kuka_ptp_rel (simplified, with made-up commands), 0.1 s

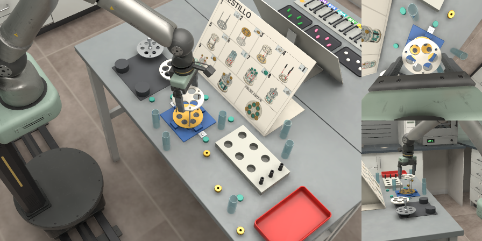R joints 35 32 -13 92 6 50 10, 447 -407 974, 6 -10 -99, -86 -50 0, 101. Torso joints 505. Base. Camera -68 -1072 2004, 35 47 -81, 81 -59 0

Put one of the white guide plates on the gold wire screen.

PTP_REL {A1 0.02, A2 0.10, A3 0.02, A4 0.10, A5 0.03, A6 -0.21, A7 -0.02}
GRIP(96.0)
